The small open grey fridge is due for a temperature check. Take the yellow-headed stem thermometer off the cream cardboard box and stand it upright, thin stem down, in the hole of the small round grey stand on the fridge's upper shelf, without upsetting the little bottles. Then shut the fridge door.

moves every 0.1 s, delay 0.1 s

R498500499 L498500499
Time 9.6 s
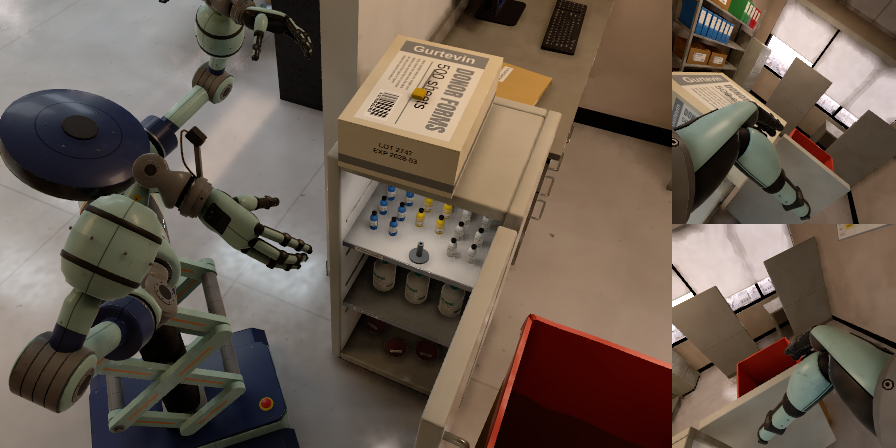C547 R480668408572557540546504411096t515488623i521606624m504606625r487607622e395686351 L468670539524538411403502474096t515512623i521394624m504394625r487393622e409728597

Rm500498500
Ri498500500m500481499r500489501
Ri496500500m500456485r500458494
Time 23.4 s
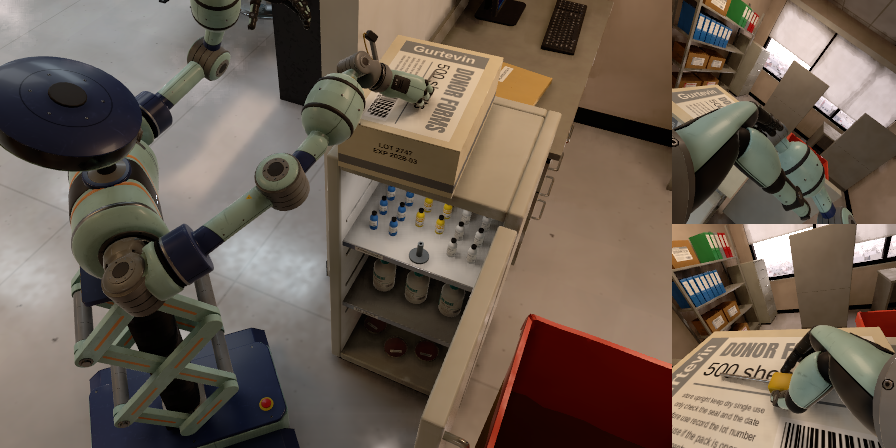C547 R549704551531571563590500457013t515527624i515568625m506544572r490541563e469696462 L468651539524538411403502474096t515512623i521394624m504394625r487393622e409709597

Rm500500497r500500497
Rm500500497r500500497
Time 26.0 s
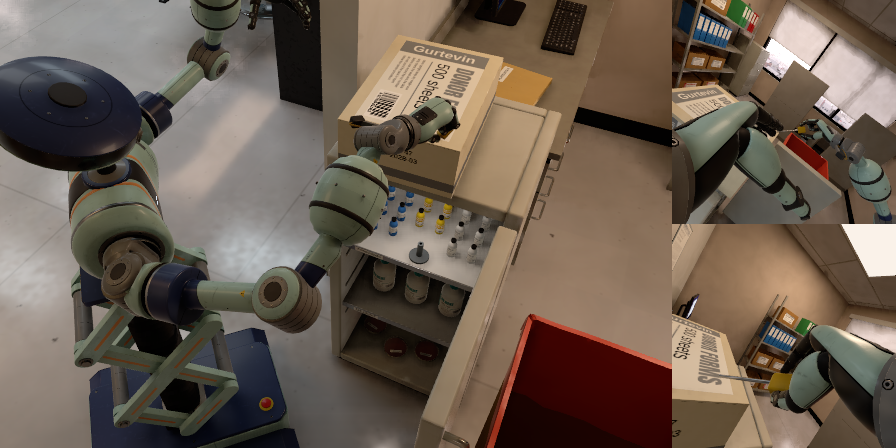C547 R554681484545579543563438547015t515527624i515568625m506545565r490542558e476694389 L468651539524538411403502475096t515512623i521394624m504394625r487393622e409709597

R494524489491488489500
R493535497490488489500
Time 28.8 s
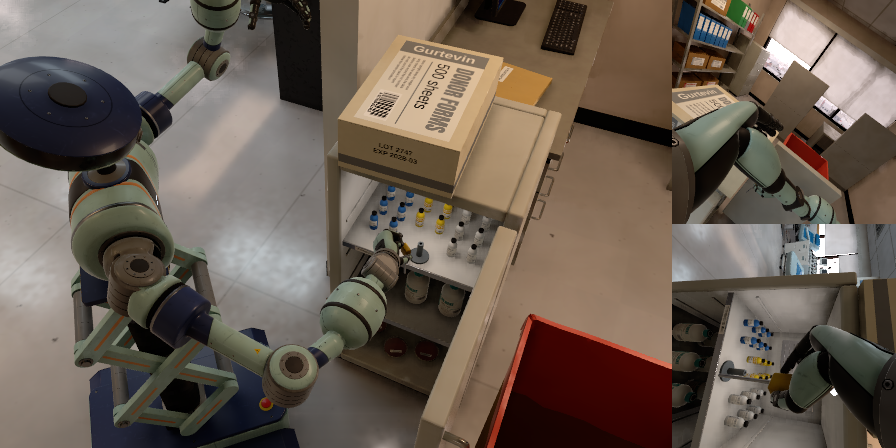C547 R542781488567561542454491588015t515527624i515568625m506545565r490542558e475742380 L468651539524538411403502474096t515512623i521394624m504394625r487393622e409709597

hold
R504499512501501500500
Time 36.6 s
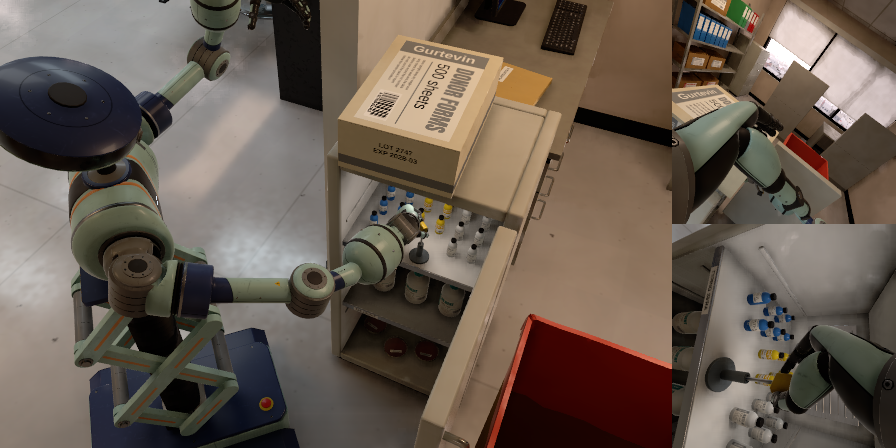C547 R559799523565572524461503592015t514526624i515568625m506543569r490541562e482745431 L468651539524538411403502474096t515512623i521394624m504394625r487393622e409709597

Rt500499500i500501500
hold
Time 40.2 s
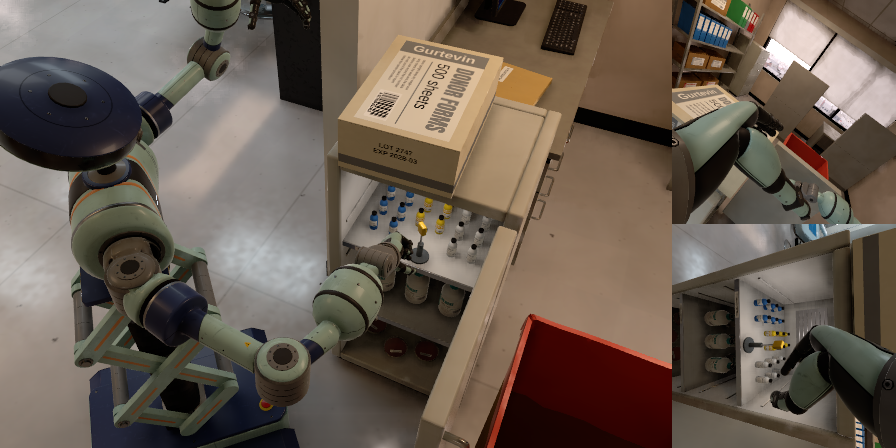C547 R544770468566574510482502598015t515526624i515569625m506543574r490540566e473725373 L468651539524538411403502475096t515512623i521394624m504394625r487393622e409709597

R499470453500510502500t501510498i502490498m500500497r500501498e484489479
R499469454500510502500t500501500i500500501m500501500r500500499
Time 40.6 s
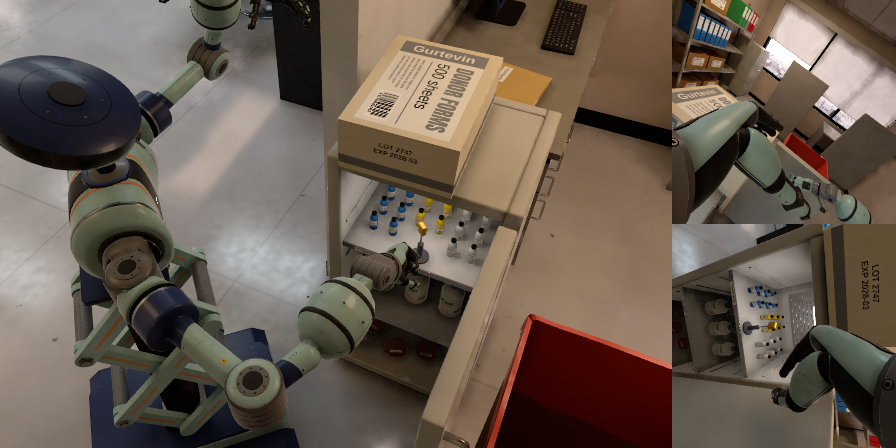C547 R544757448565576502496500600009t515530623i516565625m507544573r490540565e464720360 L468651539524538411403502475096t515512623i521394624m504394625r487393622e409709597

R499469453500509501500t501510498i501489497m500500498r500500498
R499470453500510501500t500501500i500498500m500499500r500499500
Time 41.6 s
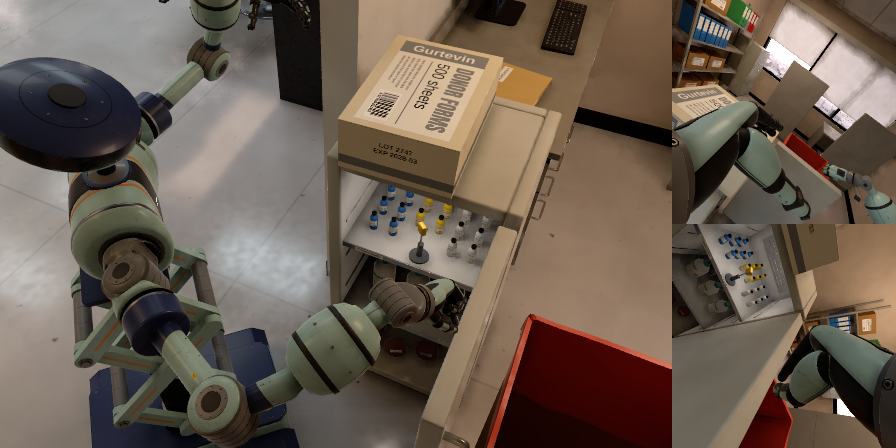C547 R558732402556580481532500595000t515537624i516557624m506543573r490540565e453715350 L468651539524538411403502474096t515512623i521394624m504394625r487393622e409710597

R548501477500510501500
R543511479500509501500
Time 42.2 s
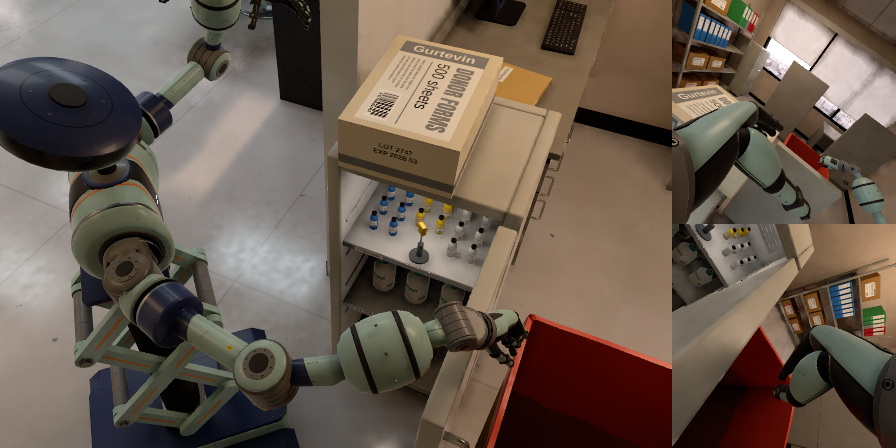C547 R582742390550582473547501588001t515535624i516559625m506543574r490540566e468714366 L468651539524538411403502474096t515512623i521394624m504394625r487393622e409709597

R497527499e507510509
R497514500
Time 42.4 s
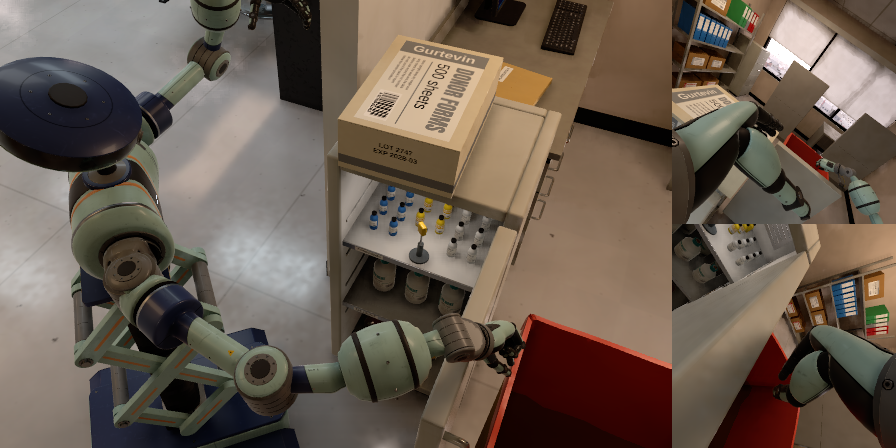C547 R582750390550582472547501588001t515535624i516559625m506543574r490540566e468718365 L468651539524538411403502474096t515512623i521394624m504394625r487393622e409709597

hold
hold
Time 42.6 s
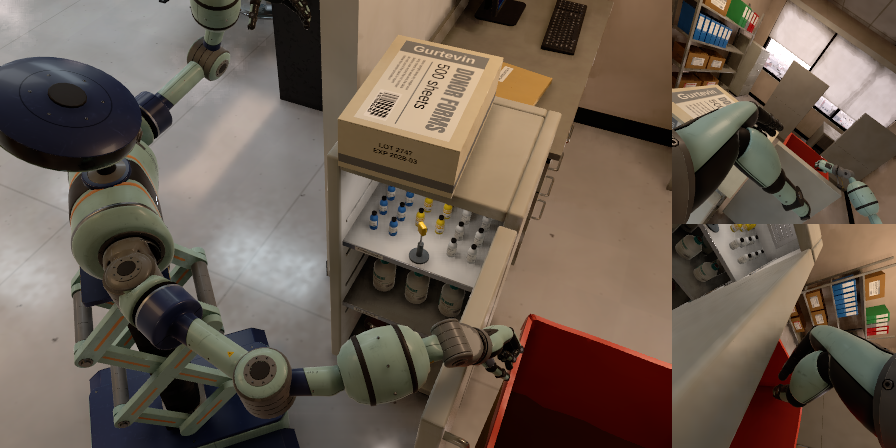C547 R582752390550582472547501588001t515535624i516559625m506543574r490540566e467718364 L468651539524538411403502474096t515512623i521394624m504394625r487393622e409709597

hold
R485499506500500499500
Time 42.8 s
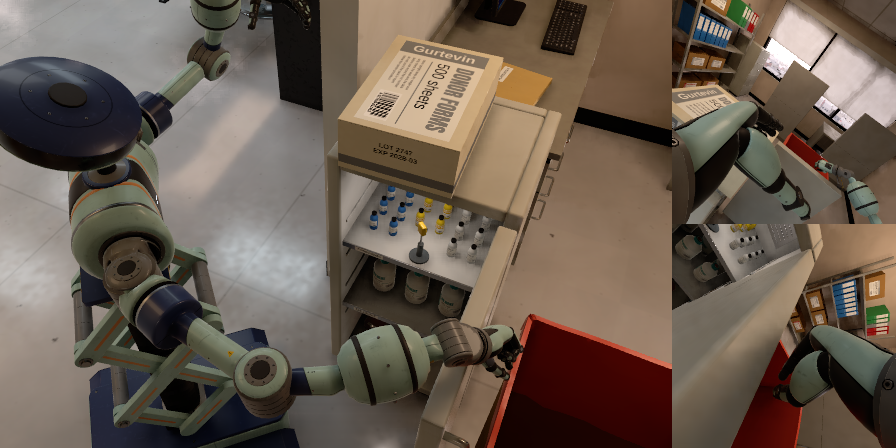C547 R582752390550582472547501588001t515535624i516559625m506543574r490540566e467718364 L468651539524538411403502474096t515512623i521394624m504394625r487393622e409709597

R471499512500499499500
R458499517500496499500
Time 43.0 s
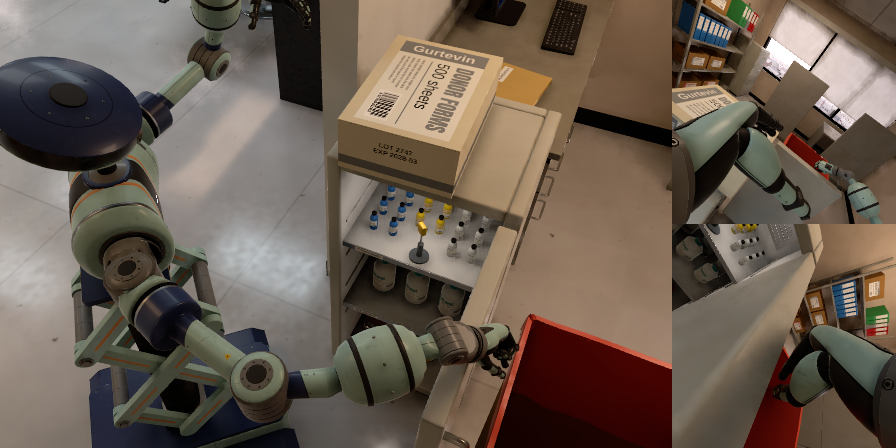C547 R579753392551582472547501588001t515535624i516559625m506543574r490540566e466718362 L469651539524538411403502475096t515512623i521394624m504394625r487393622e409709597

R452498521500494498500
R447502526499491498500
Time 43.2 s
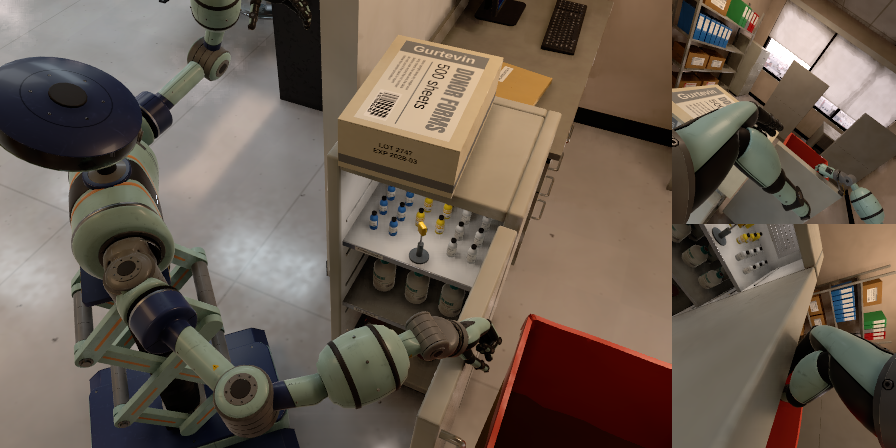C547 R571752395553581474544500590002t515535624i516560625m506543574r490540566e460719356 L468651539524538411403502475096t515512623i521394624m504394625r487393622e409709597

R447501527498490497500
R450500529498490497500
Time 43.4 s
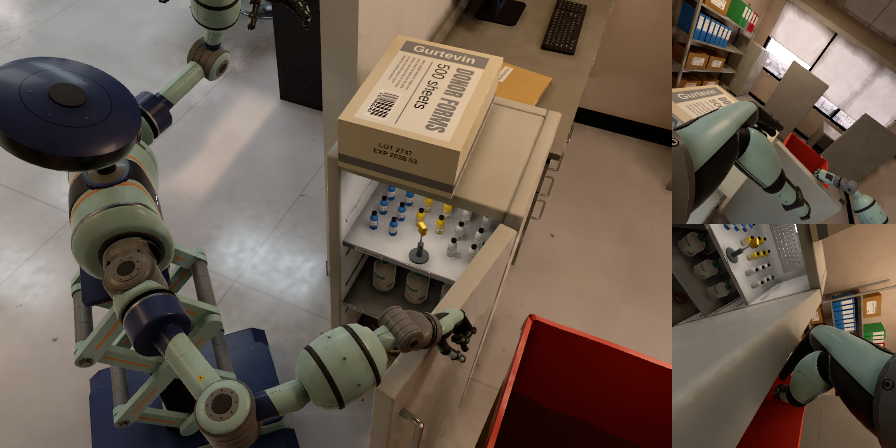C547 R557752402557579477537500593001t515535624i516559625m506543574r490540566e451720348 L468651539524538411403502475096t515512623i521394624m504394625r487393622e409709597

R453500532499491497500
R456500536500491498500
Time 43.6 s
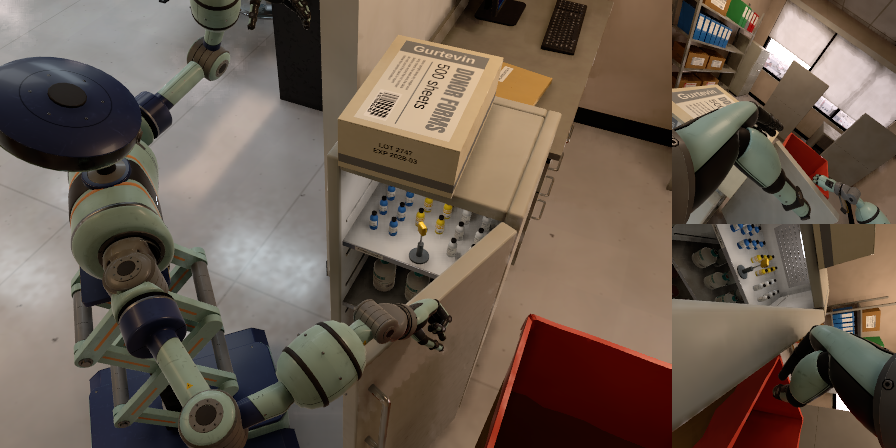C547 R547752409561577480531501595001t515535624i516559625m506543574r490540566e446721345 L468651539524538411403502475096t515512623i521394624m504394625r487393622e409709597

R459500539500491498500
R462501542499491497500e509498507
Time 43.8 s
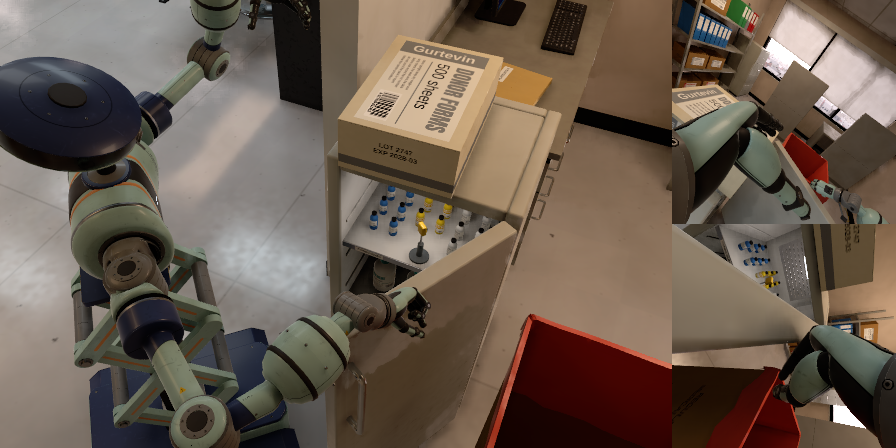C547 R541752415562576483526500596001t515535624i516559625m506543574r490540566e445721344 L468651539524538411403502475096t515512623i521394624m504394625r487393622e409709597

R465500544499491497500e515496510
R469499547500491497500
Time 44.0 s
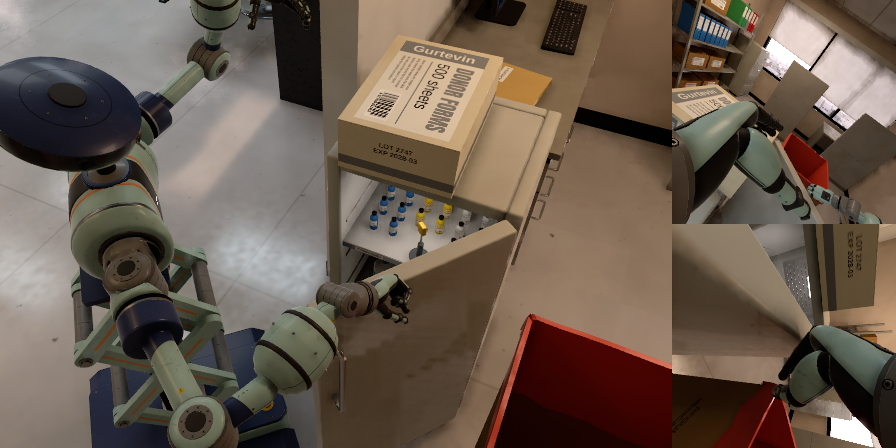C547 R532753427566574487519501598001t515535624i516559625m506543574r490540566e445721344 L468651539524538411403502475096t515512623i521394624m504394625r487393622e409709597

R472500549500492498500
R475500550500492498500
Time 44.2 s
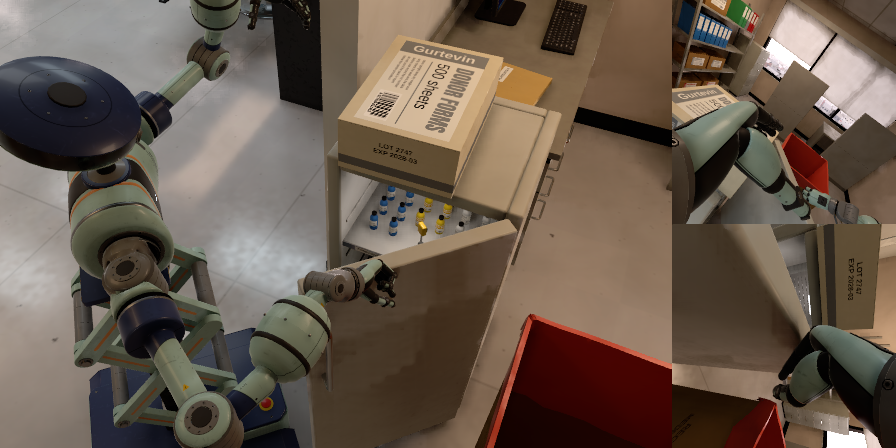C547 R527753435568573490514500599001t515535624i516559625m506543574r490540566e447720345 L468651539524538411403502475096t515512623i521394624m504394625r487393622e409709597

R478500551500493497500
R483500553500493497500
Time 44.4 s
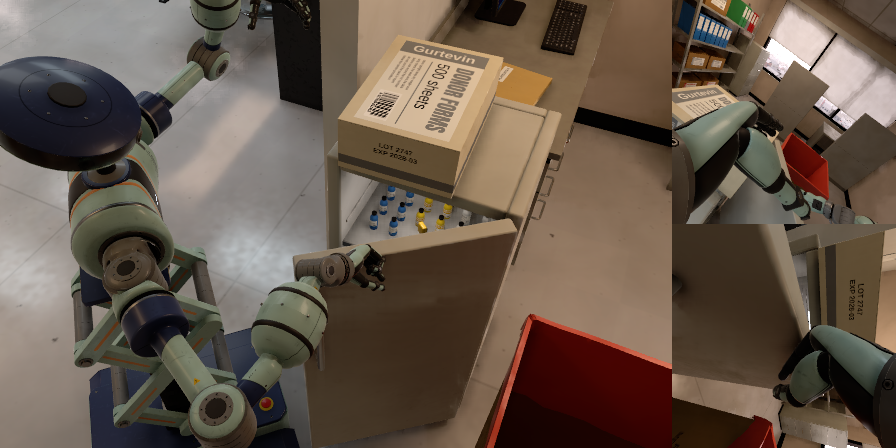C547 R522753448570571494508501600001t515535624i516559625m506543574r490540566e455720351 L468651539524538411403502474096t515512623i521394624m504394625r487393622e409709597

R487500554500493497500e540496539
R492500554500493497500
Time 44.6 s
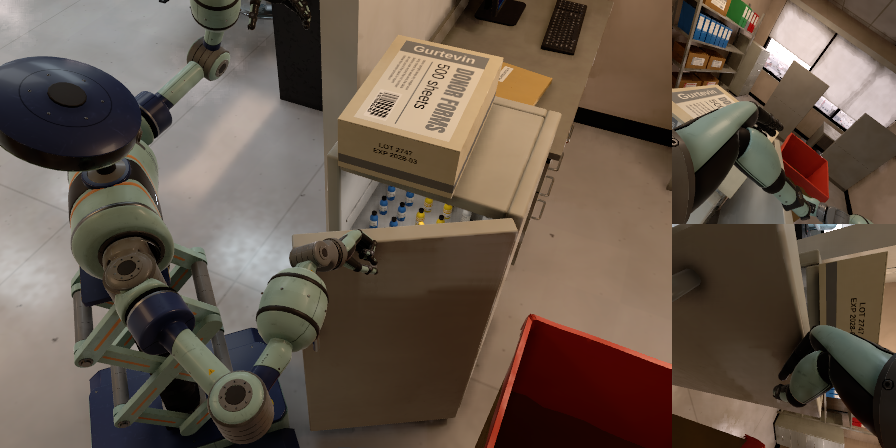C547 R520753457571571497504501600001t515535624i516559625m506543574r490540566e458720354 L468651539524538411403502474096t515512623i521394624m504394625r487393622e409709597

R495499555500493497500
R498500555500493497500
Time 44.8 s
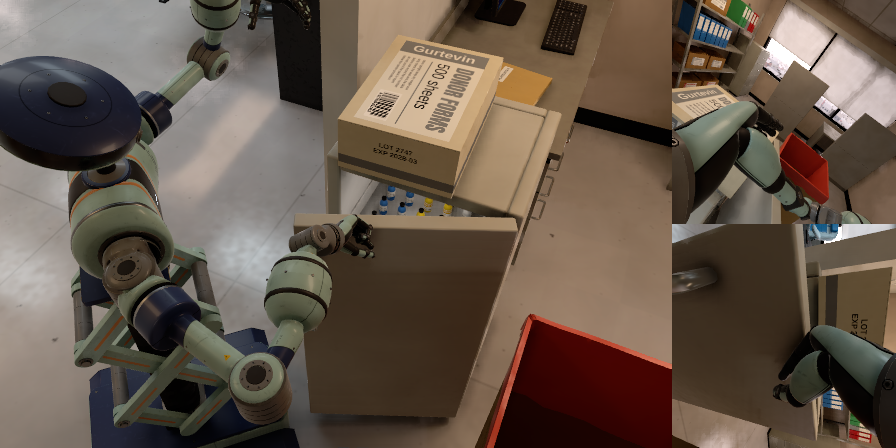C547 R519753469572569500499501600001t515535624i516559625m506543574r490540566e466719362 L468651539524538411403502474096t515512623i521394624m504394625r487393622e409709597

R501500553500493497500
R504500548501494498500e525501546
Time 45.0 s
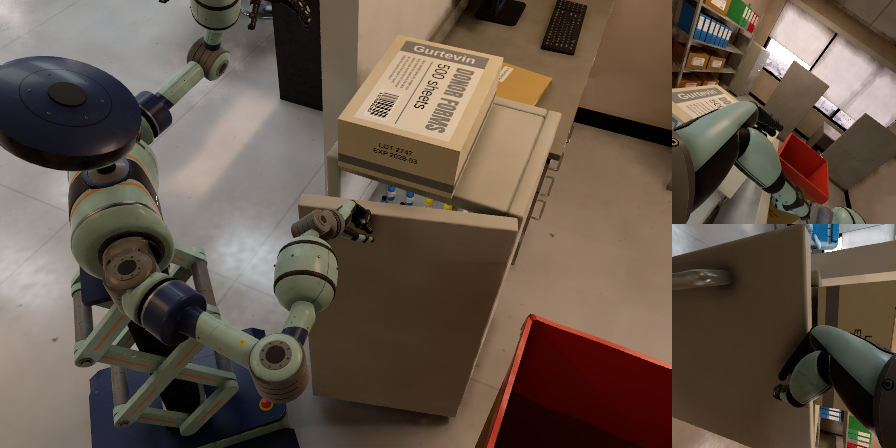C547 R519753481574567504494501600001t515535624i516559625m506543574r490540566e472719371 L468651539524538411403502474096t515512623i521394624m504394625r487393622e409709597

R506500541501495498500e519501539
R507499532501496498500e514500533
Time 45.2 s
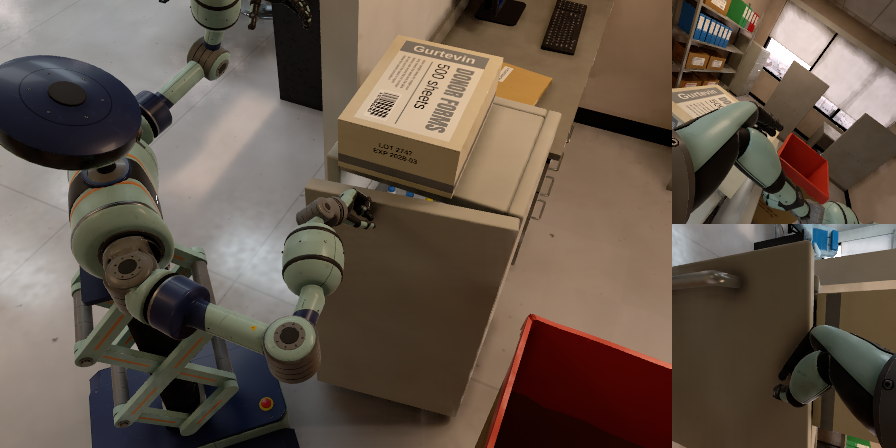C547 R520753491574567507490500599001t515535624i516559625m506543574r490540566e477719380 L468651539524538411403502474096t515512623i521394624m504394625r487393622e409709597

R505501525500496498500
R505498522500497498500
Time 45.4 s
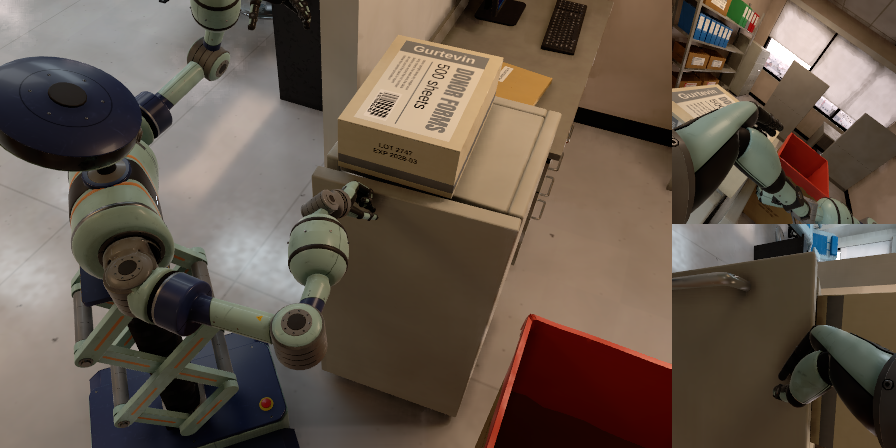C547 R522753499575565510486501599001t515535624i516559625m506543574r490540566e481718389 L468651539524538411403502474096t515512623i521394624m504394625r487393622e409709597

R503500519500497499500
R501499512
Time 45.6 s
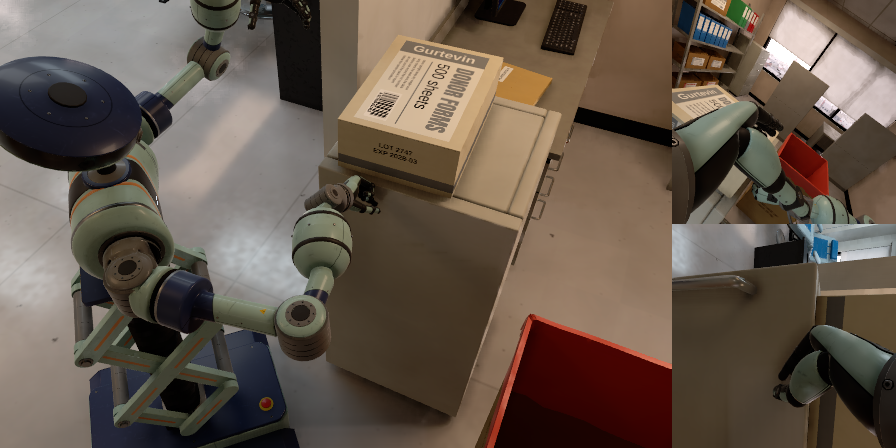C547 R523753502575565511485501599001t515535624i516559625m506543574r490540566e482718391 L468651539524538411403502475096t515512623i521394624m504394625r487393622e409709597

hold
hold
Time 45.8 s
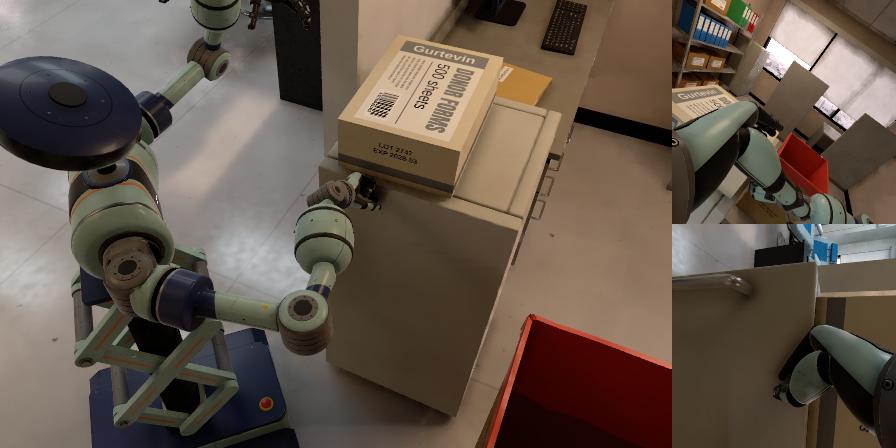C547 R524753505575565512484501599001t515535624i516559625m506543574r490540566e482718393 L468651539524538411403502474096t515512623i521394624m504394625r487393622e409709597

hold
hold
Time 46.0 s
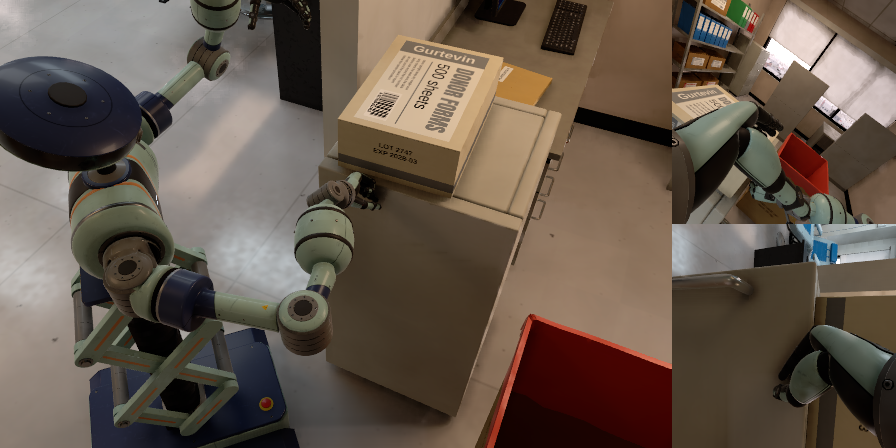C547 R524753504575565512484501599001t515535624i516559625m506543574r490540566e482718393 L468651539524538411403502475096t515512623i521394624m504394625r487393622e409709597

hold
R498500499
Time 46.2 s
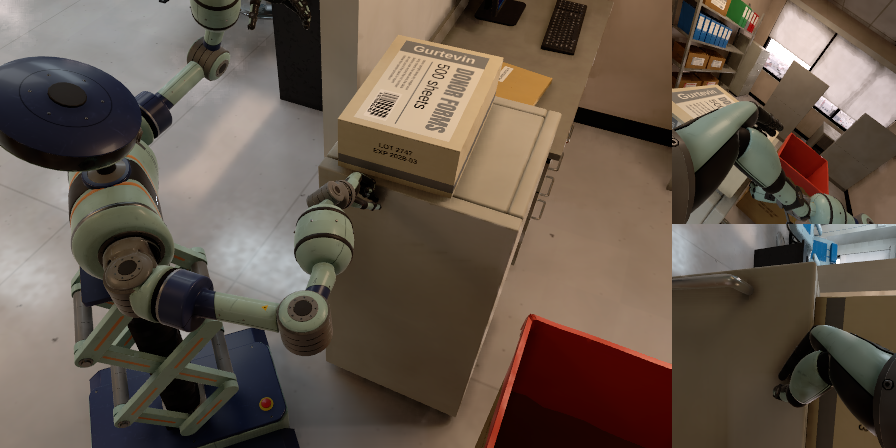C547 R524753504575565512484501599001t515535624i516559625m506543574r490540566e482718393 L468651539524538411403502474096t515512623i521394624m504394625r487393622e409709597

hold
R498500499
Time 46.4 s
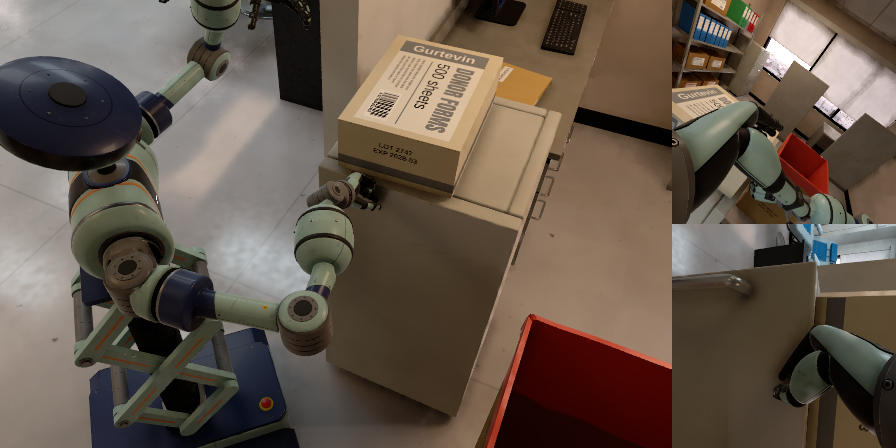C547 R524753504575565512484501599001t515535624i516559625m506543574r490540566e482718393 L468651539524538411403502474096t515512623i521394624m504394625r487393622e409709597

hold
hold
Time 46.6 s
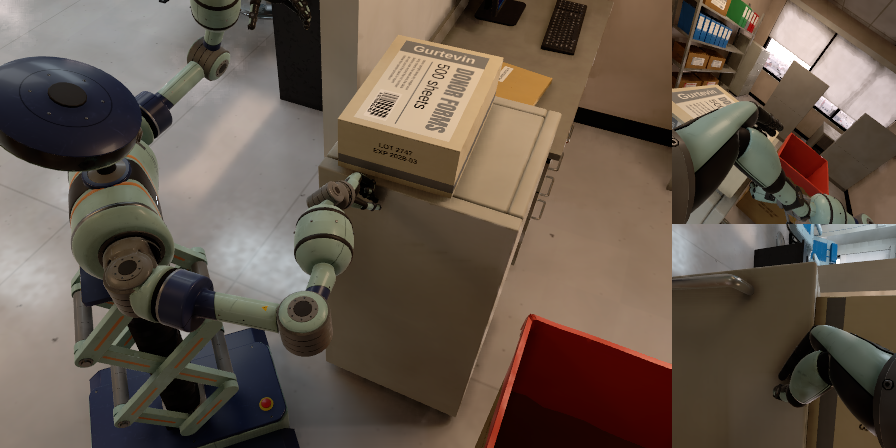C547 R524753504575565512484501599001t515535624i516559625m506543574r490540566e482718393 L468651539524538411403502474096t515512623i521394624m504394625r487393622e409709597

R494493491t500496500i499504500
R489486480t500498500i499502500
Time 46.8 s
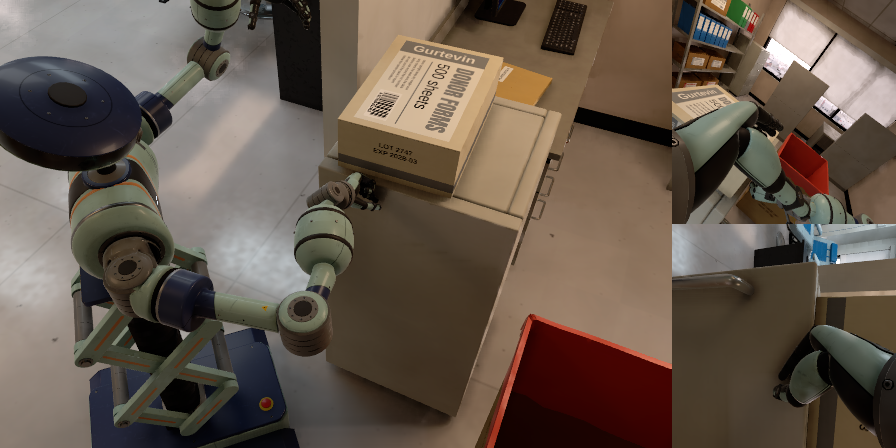C547 R523753503575565512484501599003t515534624i516560625m506543574r490540566e482718392 L468651539524538411403502474096t515512623i521394624m504394625r487393622e409709597

R484479470t500495500i499505500
R482476465t501498500i500502500
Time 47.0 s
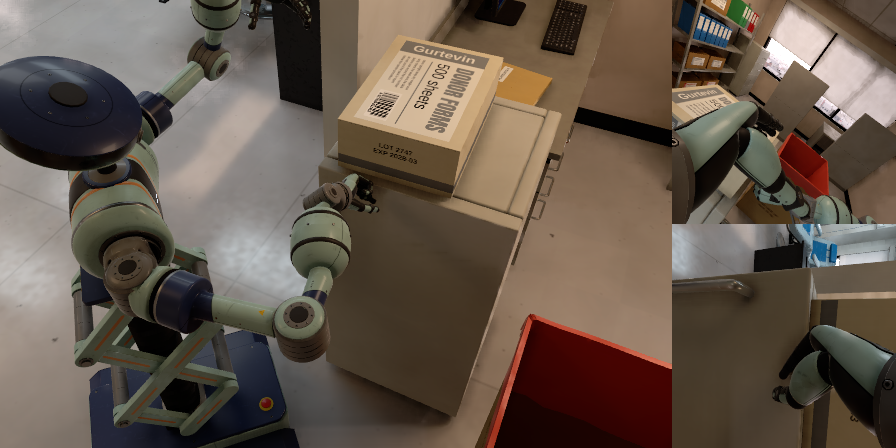C547 R521750499575565512484501599005t515532624i515561625m506544574r490540566e481717389 L468651539524538411403502475096t515512623i521394624m504394625r487393622e409709597

R482477466t501495500i500505500
R484479470t500498500i500502500
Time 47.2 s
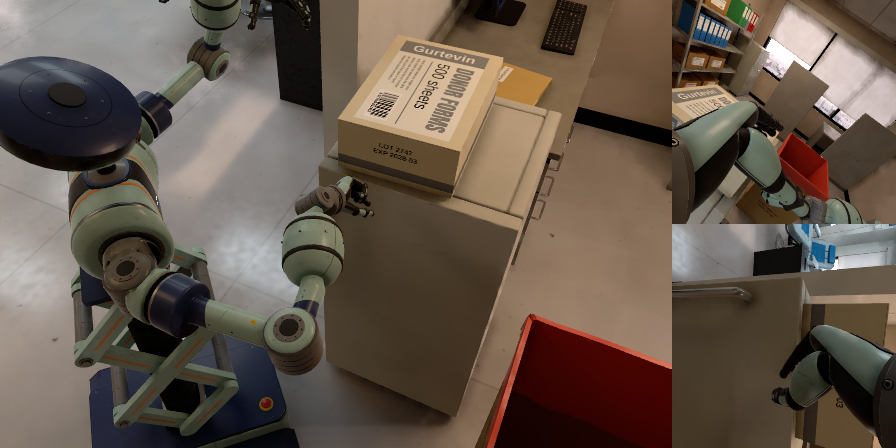C547 R518745491576564512484501599008t515530624i515563625m506544574r490540566e478715382 L468651539524538411403502475096t515512623i521394624m504394625r487393622e409709597

R488483477t500496500i500505500
R491487482t500493500i500507500
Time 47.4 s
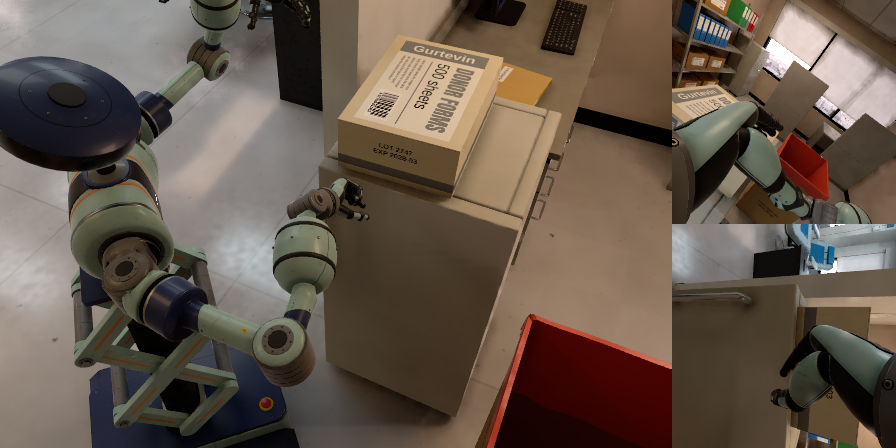C547 R514740485576564512484501599011t515528624i515565625m506544574r490540566e475713376 L468651539524538411403502475096t515512623i521394624m504394625r487393622e409709597

R494493490t500490500i500510500
Rt500489500i499510500
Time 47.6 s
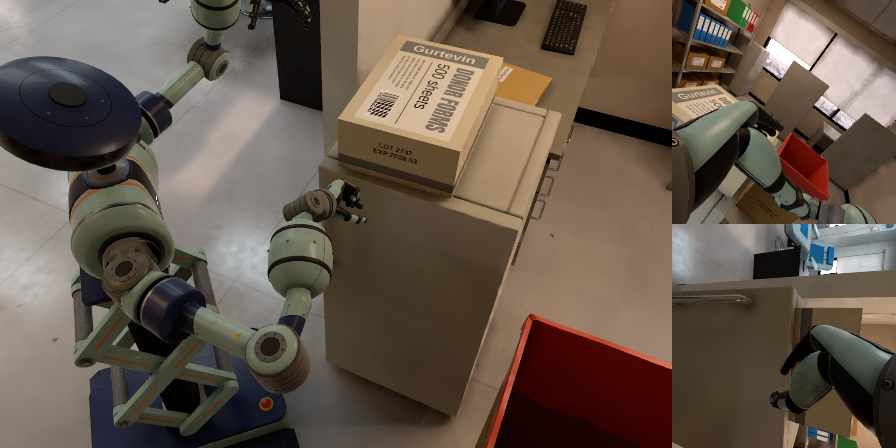C547 R513738482575564512484501599018t515524624i516570625m506544574r490540566e472712372 L468651539524538411403502475096t515512623i521394624m504394625r487393622e409709597

Rt500492500i500508500
R499499500i500504500
